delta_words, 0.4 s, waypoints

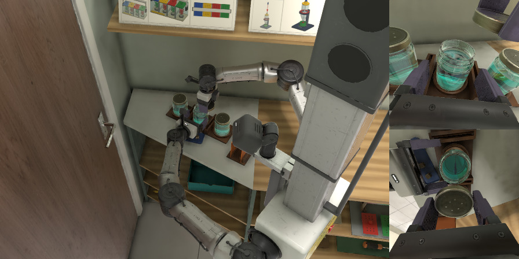R 14 1382 1198, 0 100 0, 46 0 89, 65. L -36 1473 1194, 52 18 83, 85 1 -53, 84. Base. Camera 1540, -2 79 61, 100 3 0

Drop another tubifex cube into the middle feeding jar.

R right 66 up 2 near 55 tipaway 0 close 10 L left 19 up 1 near 34 tipnear 11 ccw 4 tipleft 6 close 40 B500500500
